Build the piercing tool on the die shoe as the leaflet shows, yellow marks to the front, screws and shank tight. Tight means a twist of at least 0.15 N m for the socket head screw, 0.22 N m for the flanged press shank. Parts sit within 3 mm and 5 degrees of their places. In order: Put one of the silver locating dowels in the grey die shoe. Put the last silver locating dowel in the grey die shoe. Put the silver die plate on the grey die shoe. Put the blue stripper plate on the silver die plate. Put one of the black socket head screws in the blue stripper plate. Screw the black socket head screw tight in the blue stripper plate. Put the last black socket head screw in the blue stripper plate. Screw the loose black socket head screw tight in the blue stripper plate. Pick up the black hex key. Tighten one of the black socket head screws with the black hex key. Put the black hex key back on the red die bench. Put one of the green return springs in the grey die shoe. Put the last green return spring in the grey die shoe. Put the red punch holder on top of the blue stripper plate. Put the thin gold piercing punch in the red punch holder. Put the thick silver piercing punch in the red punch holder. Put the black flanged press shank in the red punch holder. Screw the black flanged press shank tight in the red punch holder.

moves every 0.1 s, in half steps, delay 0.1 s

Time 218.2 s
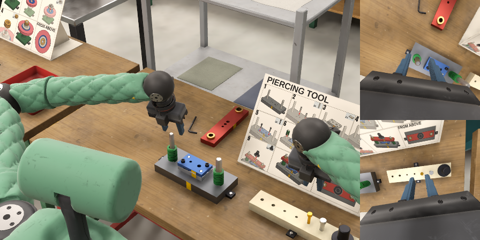C536 R577740506517595525583500444026e632713388 L485746583514595529590500457046e355716584

L569504577502508498500
L573514580502508498500
L573520580502508498500
L571524577504510499500e567512512
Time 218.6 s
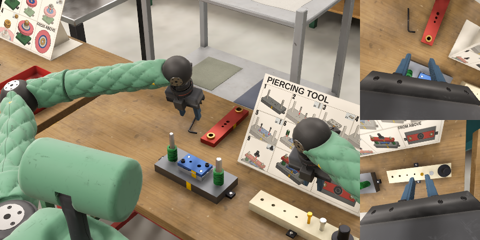C536 R577740507517595525583500444026e632713388 L500745599516594529588500452046e367717587

L569530577504510497500
L567534577504510497500
L565544575502508498500
L562552568502508498500
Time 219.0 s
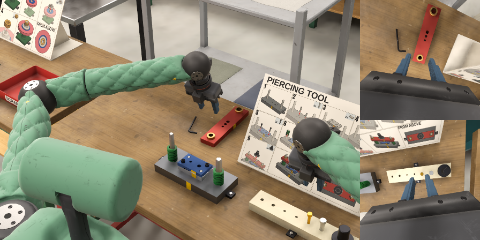C536 R577740507517595525583500444026e632713388 L515752615519594529584500446046e380719589

L553560559504508497500
L537566543504506497500
L521560525502504498500
L507550511
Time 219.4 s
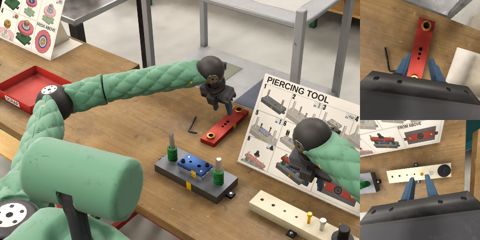C536 R577740507517595525583500444026e632713388 L527764627521593529581500441046e390725590

L500530502
L496514500
hold
hold
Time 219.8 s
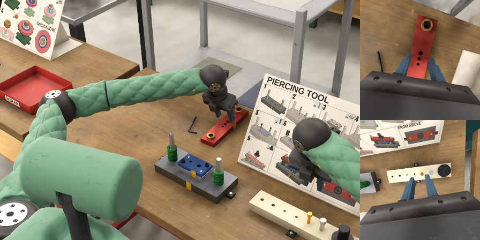C536 R577740507517595525583500444026e632713388 L528772629521593529581500441046e391729590

hold
hold
L498502500500500500530
L498508500
L498516498e510510499
